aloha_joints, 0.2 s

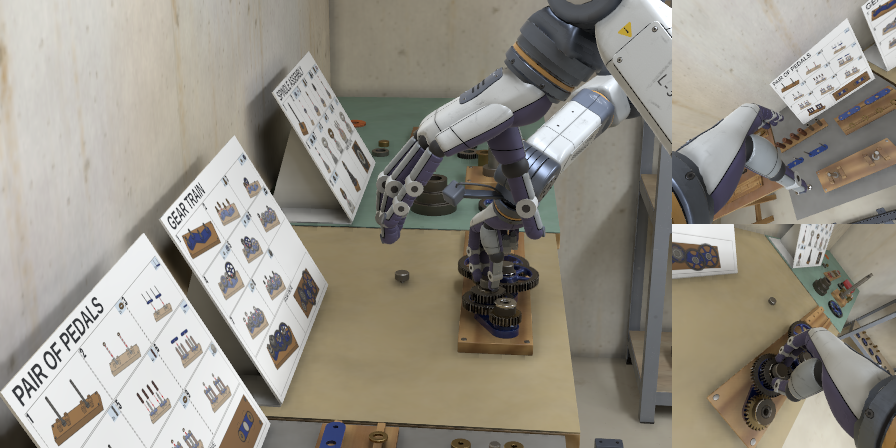R joints 75 70 -96 129 45 -103 131, 418 -364 85, 0 0 -100, 35 -94 0, 24, tips 14 26 124, 24 65 125, 6 66 125, -10 43 56, -22 41 51. L joints 100 75 -56 119 88 -100 42, 441 338 417, 0 0 -100, -100 0 0, 96, tips 15 12 123, 21 -106 124, 4 -106 125, -13 -107 122, -28 -104 102. Torso joints 710. Base. Camera 422 1222 727, 13 -93 -33, -99 -14 -2
[1.738, 1.304, -0.969, 2.079, 1.531, -1.750, 0.735, 1.00, 0.015, 0.012, 0.123, 0.021, -0.106, 0.124, 0.004, -0.106, 0.125, -0.013, -0.107, 0.122, -0.028, -0.104, 0.102, 1.304, 1.218, -1.668, 2.255, 0.792, -1.793, 2.280, 0.25, 0.014, 0.026, 0.124, 0.024, 0.065, 0.125, 0.006, 0.066, 0.125, -0.010, 0.043, 0.056, -0.022, 0.041, 0.051, 0.710, 0.000, 0.000, 0.000]

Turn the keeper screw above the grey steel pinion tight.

[1.737, 1.303, -0.969, 2.078, 1.530, -1.750, 0.734, 1.00, 0.015, 0.012, 0.123, 0.021, -0.106, 0.124, 0.004, -0.106, 0.125, -0.013, -0.107, 0.122, -0.028, -0.104, 0.102, 1.294, 1.403, -1.702, 2.350, 0.601, -1.434, 1.802, 0.30, 0.014, 0.024, 0.124, 0.024, 0.068, 0.125, 0.006, 0.068, 0.125, -0.010, 0.042, 0.059, -0.021, 0.040, 0.053, 0.710, 0.000, 0.000, 0.000]
